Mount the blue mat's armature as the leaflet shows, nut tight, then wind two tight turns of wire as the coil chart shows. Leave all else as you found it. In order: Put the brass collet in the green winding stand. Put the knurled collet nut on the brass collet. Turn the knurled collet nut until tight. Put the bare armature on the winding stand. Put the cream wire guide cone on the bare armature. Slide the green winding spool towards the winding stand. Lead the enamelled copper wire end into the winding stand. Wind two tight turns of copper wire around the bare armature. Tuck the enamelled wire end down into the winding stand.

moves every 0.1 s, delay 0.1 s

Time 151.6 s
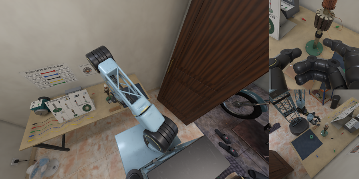C551 R431731399440559554561489579000t500455669i530531678m500475619r470475619e454576356

hold
hold
hold
hold
hold
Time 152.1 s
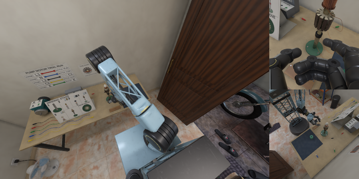C552 R431731399440559554561489579000t500455669i530531678m500475619r470475619e454576356

hold
hold
hold
hold
hold
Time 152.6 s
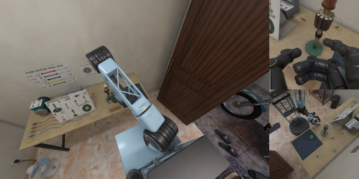C552 R431731399440559554561489579000t500455669i530531678m500475619r470475619e454576356

R513496513501493501500
R527492525501485502500e532499529
R535490533501482502500e540499533
R533489533501481502500e540499531
R526489533501481502500e537503528
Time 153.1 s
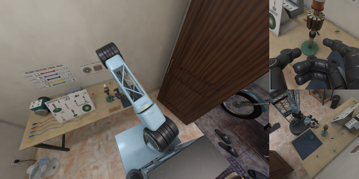C552 R442727410428556540541489591000t500455669i530531678m500475619r470475619e468576368

R520491535501481503500e531506524
R513493537501482503500
R505493537500483502500
R498493538500484502500
R494494540500484502500
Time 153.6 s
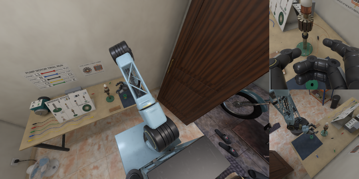C551 R447723429416553515511489599000t500455669i530531678m500475619r470475619e481581379

R491494541501484502500e506523514
R490495538501485502500
R492496523500491502500
R498498509500497501500
hold
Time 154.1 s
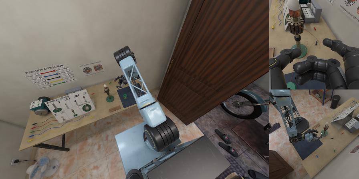C552 R443721444414550497490489599000t500455669i530531678m500475619r470475619e483590384

hold
R487501504510496499500
R474502508520490497500
R468503509523487496500
R468503509523488496500
